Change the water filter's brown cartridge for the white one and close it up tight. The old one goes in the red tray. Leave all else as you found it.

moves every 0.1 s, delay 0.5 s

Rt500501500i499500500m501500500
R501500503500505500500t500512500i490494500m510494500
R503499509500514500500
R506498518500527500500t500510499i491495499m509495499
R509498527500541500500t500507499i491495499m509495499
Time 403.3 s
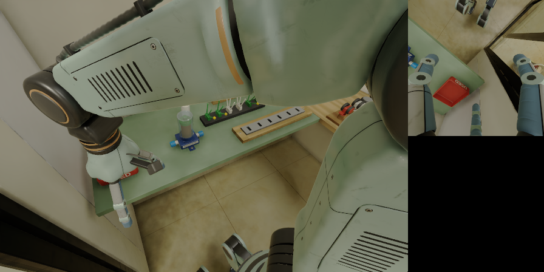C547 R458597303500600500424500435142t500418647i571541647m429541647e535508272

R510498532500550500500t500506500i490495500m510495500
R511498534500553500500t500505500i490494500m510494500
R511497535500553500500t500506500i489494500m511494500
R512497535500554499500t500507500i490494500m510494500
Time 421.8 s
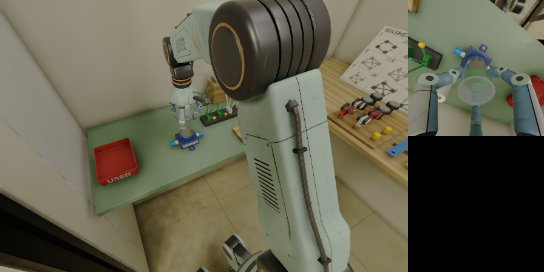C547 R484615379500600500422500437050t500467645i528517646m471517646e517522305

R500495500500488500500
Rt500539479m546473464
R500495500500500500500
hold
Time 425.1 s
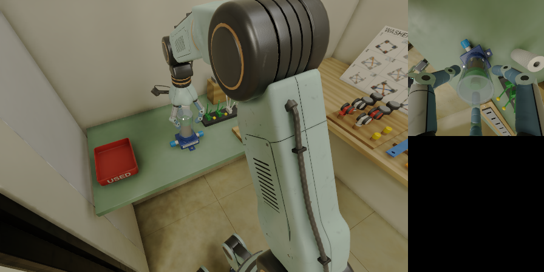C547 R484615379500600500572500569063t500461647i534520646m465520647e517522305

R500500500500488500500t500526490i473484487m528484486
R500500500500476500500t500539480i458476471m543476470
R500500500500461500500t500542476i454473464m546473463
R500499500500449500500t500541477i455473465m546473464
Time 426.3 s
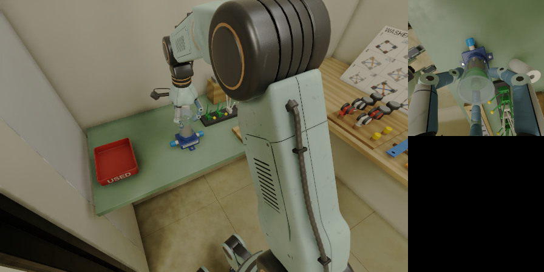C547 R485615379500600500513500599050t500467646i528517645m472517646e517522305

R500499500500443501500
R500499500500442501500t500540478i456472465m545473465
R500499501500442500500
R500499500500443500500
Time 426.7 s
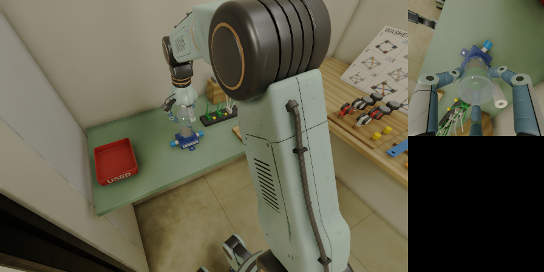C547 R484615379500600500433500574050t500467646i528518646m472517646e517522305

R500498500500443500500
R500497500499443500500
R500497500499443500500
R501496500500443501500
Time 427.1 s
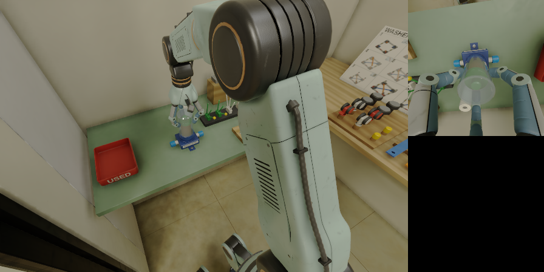C547 R484614379500600500400500496050t500467646i528518646m472517646e517522304

R501495500500442501500
R500495500500446500500
R500498500500467500500
R500500500500488500500i456471465m544472464
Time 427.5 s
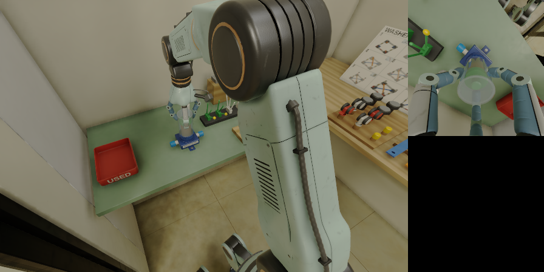C547 R484614379500600500438500422050t500467646i528517646m472517646e517522304

hold
hold
R500494499
R499488499
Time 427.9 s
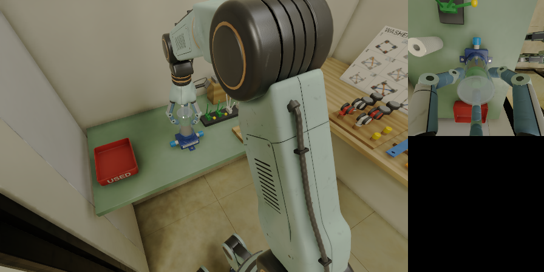C547 R484613379500600500513500401050t500467646i528517645m472517646e518522304

R499479500
R499471500
R500467500
R500465500m543471465
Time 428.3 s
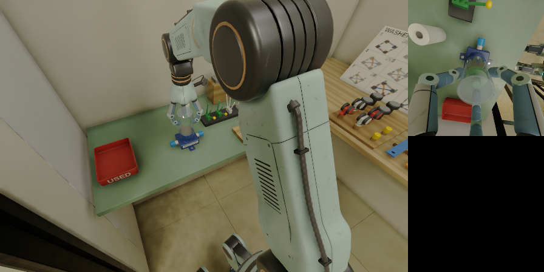C547 R485613379500600500517500402050t500467646i529517645m472517646e518521304

R500464501
R498466501
R489474502
R478483504
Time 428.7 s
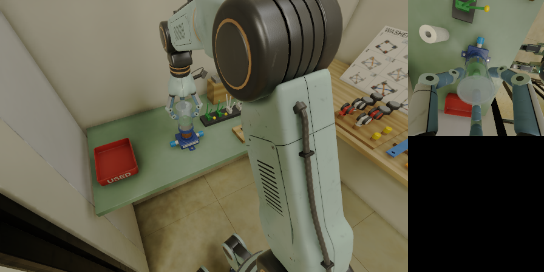C547 R484602379500600500517500401050t500467646i529517645m472517646e519520301

R464493507
R453499508
R447503509
R448508509
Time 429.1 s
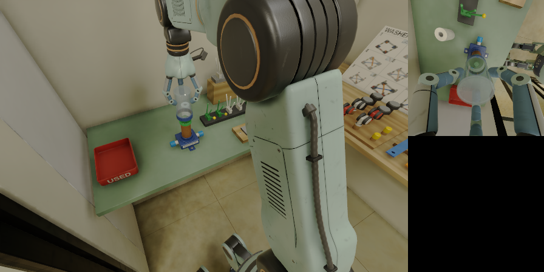C547 R483587379500600501517501401050t500467646i529517645m472517646e519519301

R456520508
R467533506
R482544503
R493551501
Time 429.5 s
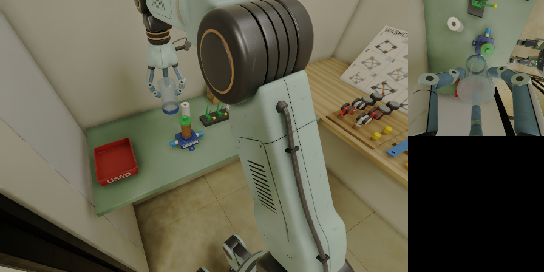C547 R467584382500600500517500401050t500467646i529517645m472517646e509528309

R499552500
R500549500
R500537500
R500526500
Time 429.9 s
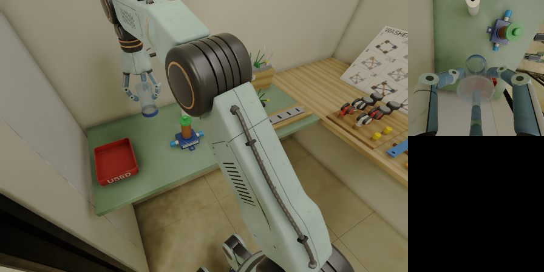C547 R449595385500600500517500401050t500467646i529517645m472517646e500538316

R501516500
R501511500t500532486i464476477m536476477
R500506500t500511496i486491495m514491495
R500503499t500499500i501500500m499500500
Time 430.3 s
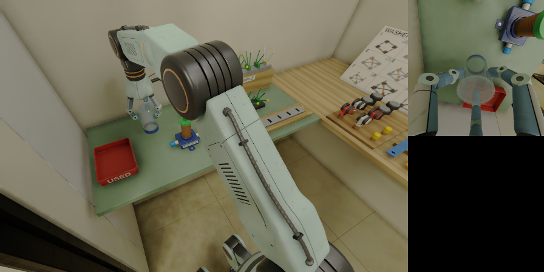C547 R448617385500600500517500401050t500467646i529517645m472517646e499540317

Rt500497500i502501500m498501500
Rt500496500i504502500m496502500
Rt500490500i509505500m491505500
Rt500490500m491505500
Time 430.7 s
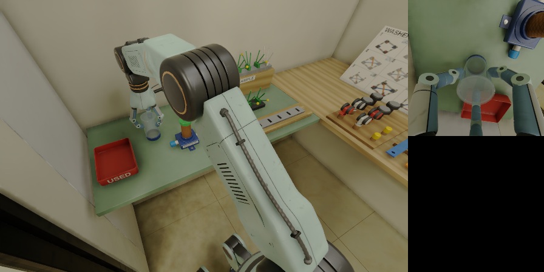C547 R448624386500600500517500401050t500467646i529517646m472517646e499541318

Rt500494501i505503501m494503501
R500497500t500499501
R500491501
R500484500
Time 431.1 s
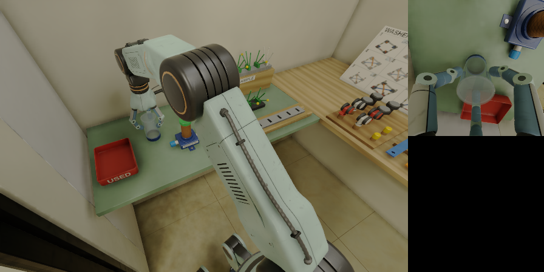C547 R448624385500600500517500401059t500462646i532519646m468519646e499541318

R500476500
R500469500t500505500i496497500m505497500
R503464500500501500500
R510464499500504500500t500505500i495498500
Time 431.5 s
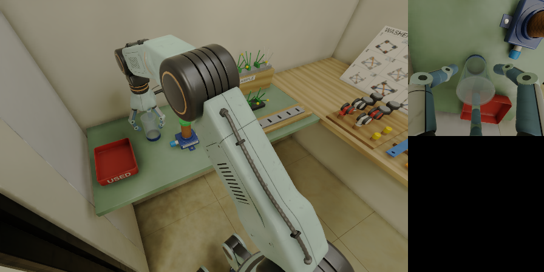C547 R448624385500600500517500401074t500455647i539522647m461523647e499541318

R522470496499509500500t500504499i495497499m505497499
R536479494499514500500t500501500i498499500m501499500
R547489492500518499500
R552497491500520499500
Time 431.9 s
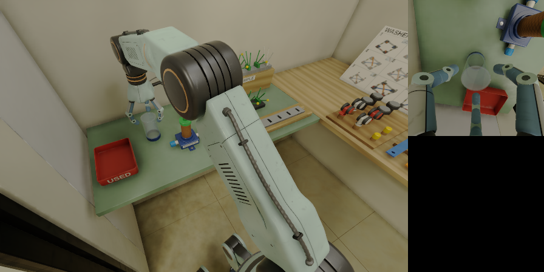C547 R449612385500600500517500401070t500457647i537521647m463522647e500538316

R552501491500520500500
R546505492500518500500
R532514494499513499500
R518522497499507499500
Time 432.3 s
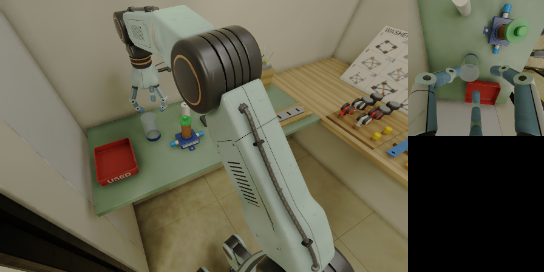C547 R461601383499600500501500400061t500461647i533519647m467519647e509528310

R508525499500503499500
R502523500t500506500i495497500m505497500
R500519500
R500513500t500506500i495497500m505497500
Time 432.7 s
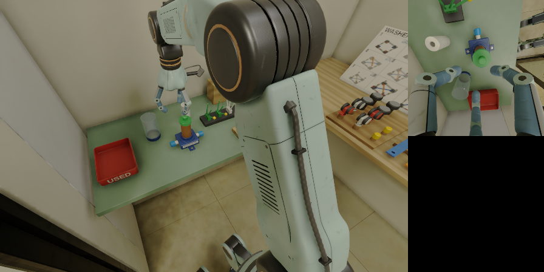C547 R481602380499600500473500404062t500461647i533519647m466519647e518521303

R500506499t500506500i495497500m505497500
Rt500506500i495497500m505497500
Rt500506500i495497500m505497500
Rt500503500i495497500m501500500
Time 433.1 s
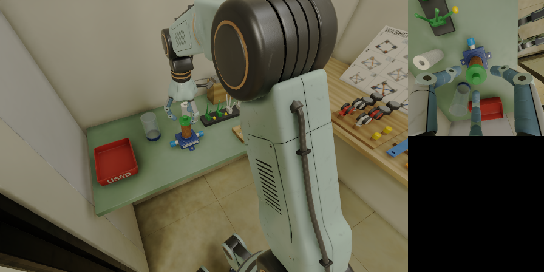C547 R485612379500600500468500405056t500464647i531518647m468518647e518522304

Rt500505498i494497498m507496498
Rt500511496i488493494m514492494
Rt500512495i486492493m516491493
Ri487492494
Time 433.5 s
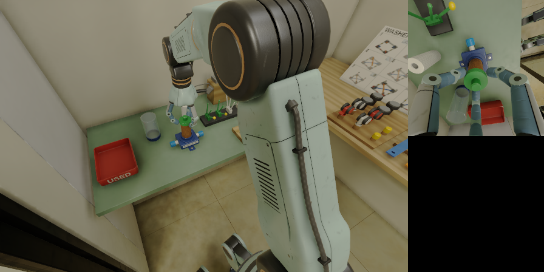C547 R485615379500600500469500405043t500471647i526515647m474515647e517522305

hold
R499499502498500500500i486492494m515490493
R499499505494500500500t500513495i484491493m517489492
R499500508491500499500t500515494i482490492m519488491
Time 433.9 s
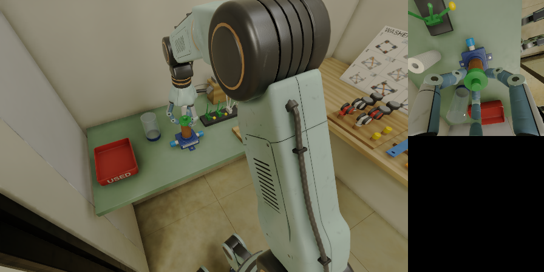C547 R485615379500600500469500405040t500472647i524514646m475515647e517522305

R500501508490500499500t500516494i482489491
R499501507491500499500
R500500506493500499500t500515494
R500499505495500500500
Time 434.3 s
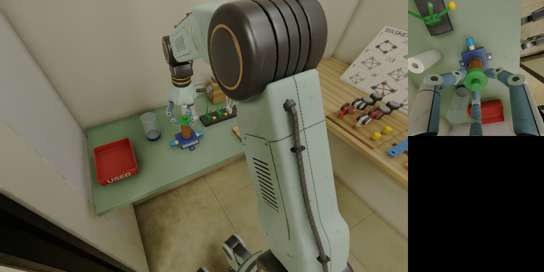C547 R484615380500600496469496405040t500472646i524514646m475514646e517524307

R500497504
R500495503t500512496i480488491m518484491
R500493503i479487490
R500491503501500500500
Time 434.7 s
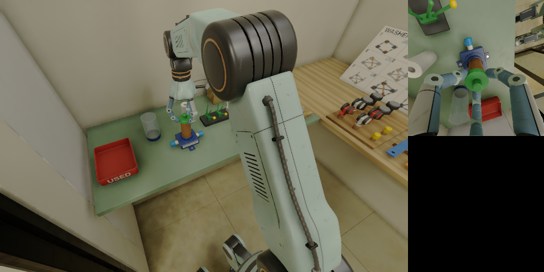C547 R484615382502598483469484406039t500475646i525515646m476516646e515530316

R500490503502500500500
R500488503505500500500
R499487501509500501500t500510496i487493495m515491494
R499487499511500501500i488493495
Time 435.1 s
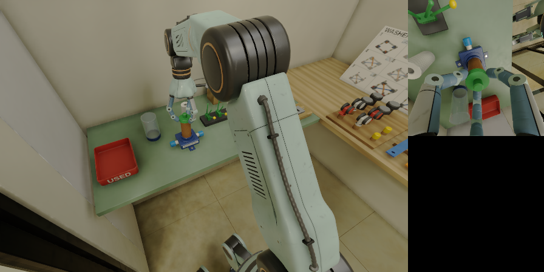C547 R484614382501598480469482407040t500475646i525515647m476517647e515531317

R500487499512500501500
R500491500509500501500
hold
hold
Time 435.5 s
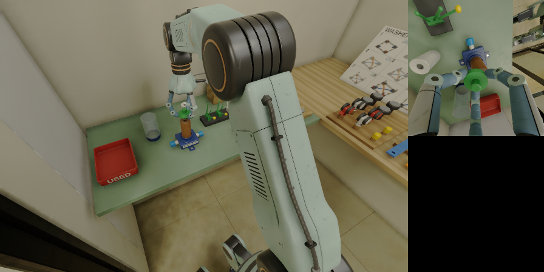C547 R484609383501599488469489406040t500473647i523514646m474514647e516528313

hold
R500500500
R500500501
R500500505
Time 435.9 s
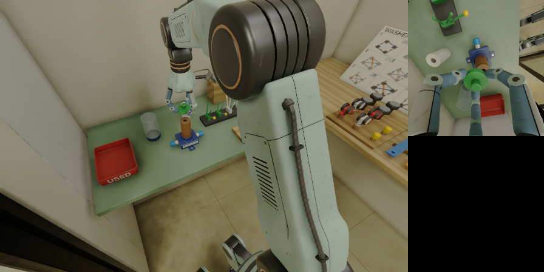C547 R484605383500600500469500405040t500472647i523514646m474514647e517523306

R499499512
R498498522i489492495
R497498531
R496497541
R496498545t500512496i487491495m516491493
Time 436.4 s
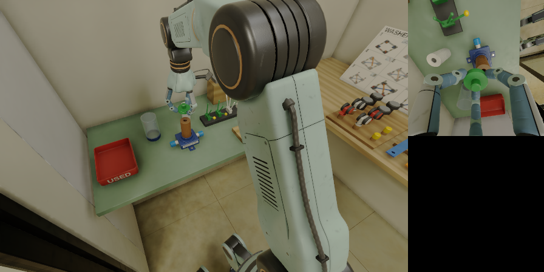C547 R484605384500600500469500405040t500472647i523514646m474514647e517523307

R496505541t500513495i485490494m518490492
R497512533t500515494i483489492m520489490
R498519521i481489491m520488490
R499523511t500513495i484491493m516489493
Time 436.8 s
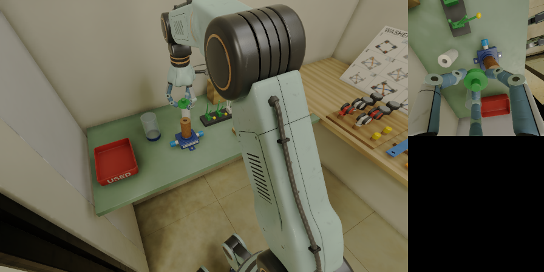C547 R483604395500600500469500405040t500472647i524514646m475514647e515532318

R499519504t500512496i486492494m513490494
R500513501t500513495i484491493m515489493
R500506499t500515494i482490492m518488492
Ri481489491m519488491
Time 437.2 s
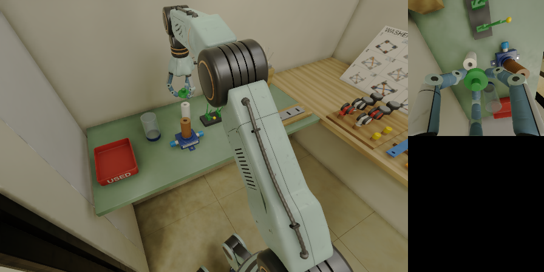C547 R482607411500600500469500405039t500473647i524513646m476515646e512547331

hold
Rt500516494
hold
hold
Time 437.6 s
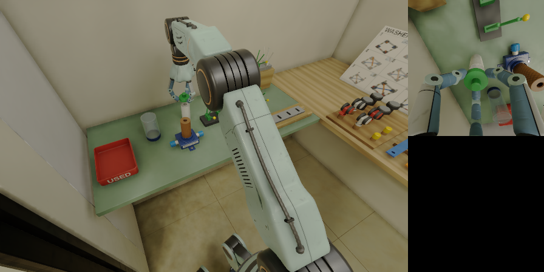C547 R482615413500600500469500405040t500472647i524513646m476514646e512548332

R500504500
R500508500
R500509500
R500509500
R501509500
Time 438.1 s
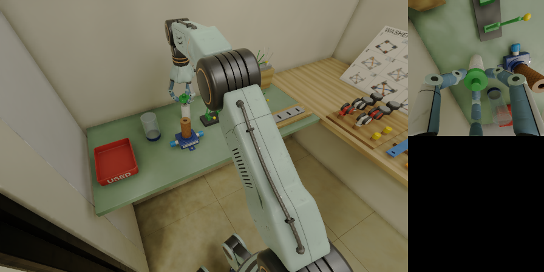C547 R482615413500600500469500405039t500473647i524514646m476514646e512548331

R501507500
R500506500m518487491
R500506500
hold
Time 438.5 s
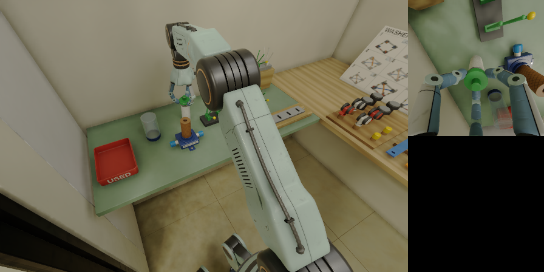C547 R482618413500600500469500405039t500473647i524514646m476514646e512548332

hold
hold
R500502500
R500504500
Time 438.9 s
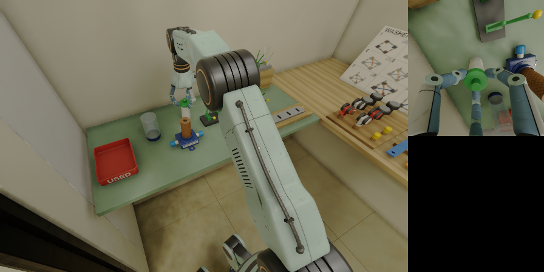C547 R482621413500600500469500405039t500473647i524514646m476514646e512549332

R499505500
R499504500
R500503500
R500503500
hold
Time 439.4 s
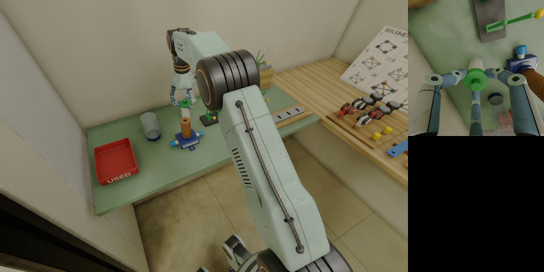C547 R482622413500600500469500405039t500473647i524514646m476514646e512549332

hold
R500502500t500508497i491494496m510493496
R500500500t500501500i499500500m501500500
Rt500498500i502501500m498501500
R500500500t500496500i503502500m497502500
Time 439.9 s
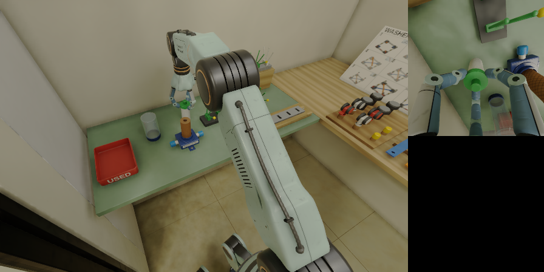C547 R482623412500600500469500405041t500472647i524514646m475514646e512549332

R500495500t500489500i509505500m492505500
R500488500t500490500i509505500m491505500
R500478500t500494500i506503500m495503500
R500472499
R501468492
R502469483
R503478469
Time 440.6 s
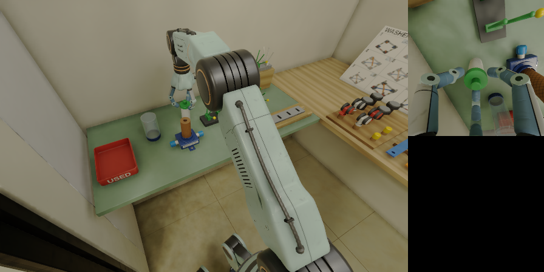C547 R482620412500600500469500405058t500462647i532518646m468519647e512548332

R504489458
R504495451
R505499450
R504504457
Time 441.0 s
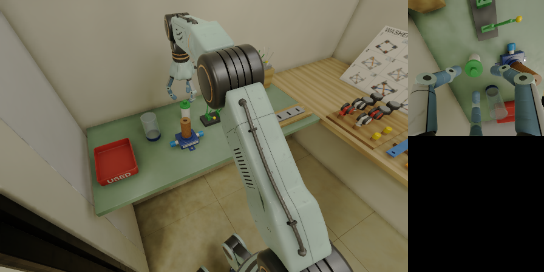C547 R482607409500600500469500405062t500461647i534519646m466520647e513543327

R503509467
R502517481
R501524492t500506500i496498500m504497500
R500528498
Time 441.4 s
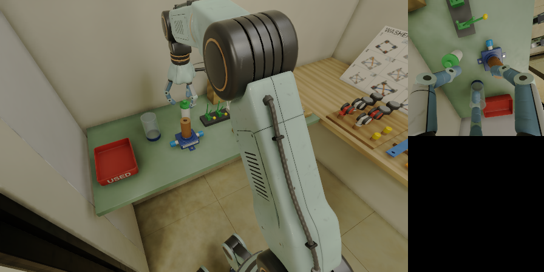C547 R484604389500600501469501405062t500461647i534519646m466520647e517525310

R500527500t500506500i496498500m504497500
R500521500t500506500i496498500m505498500
R500515500t500506500i496498500m505498500
R500508500t500506500i496498500m505498500
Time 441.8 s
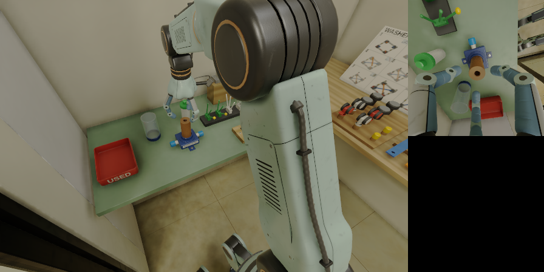C547 R485611379500600500469500405060t500462647i533519646m467519647e518521304

Rt500506500i496498500m504497500
R500500500t500506500i496498500m504497500
Rt500506500i496498500m504497500
Rt500503500i496498500m505498500
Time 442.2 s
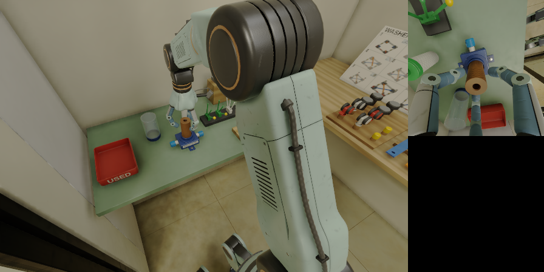C547 R485621379500600500469500405046t500471647i528516646m473516647e517523306

Rt500500499i496498501m501500500
Rt500503499i500499500m502499499
Rt500509497i493496497m509494496
R500499500t500514495i487492493m515491493
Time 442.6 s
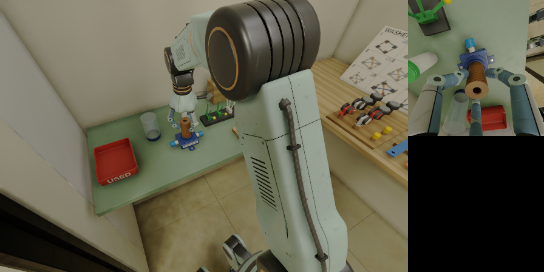C547 R484621379500600500469500405035t500477647i524514646m477513647e516524307

R500495500
R500489500m514491494
R500483500
R499478500
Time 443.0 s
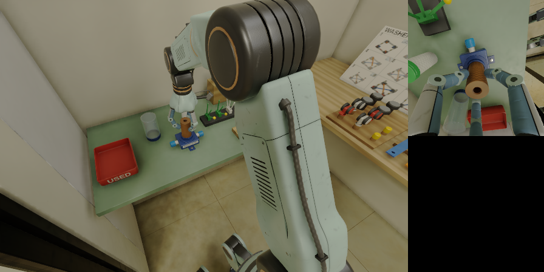C547 R485621379500600500469500405033t500478647i522513647m478513647e516524307

R495475498t500513494i486492493m515490492
R489475495t500515493i484491492m517488491
R476482489t500516493i482490491m519487490
R464491484
